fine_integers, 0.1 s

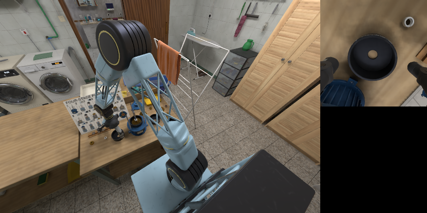R 560 243 875, -3 5 -100, 91 41 -1, 118, tips 0 -72 176, 30 123 159, 0 69 178, -30 125 157. Base. Camera 9 163 1631, 58 -35 -73, -51 -86 0
55974,24281,87496,-16787,-25896,-328,11775,0,-7164,17601,3034,12275,15880,0,6941,17804,-3034,12454,15679,0,0,0

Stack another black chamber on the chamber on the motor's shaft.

55981,24285,86871,-16791,-25946,-414,11849,0,-7207,17594,3034,12476,15690,0,6980,17799,-3034,12460,15673,3,-2,-1
